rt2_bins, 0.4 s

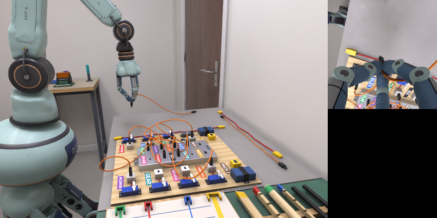R 307 15 145, 3 -2 -100, 99 -15 4, 2, tips 0 -9 147, 7 4 146, -8 5 147. Base. Camera 302 -831 367, 15 94 -31, 98 -17 -4

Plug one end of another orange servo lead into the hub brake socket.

0 140 54 127 131 130 100 255 128 129 129 128 128 128 128 128 128 128 128 128
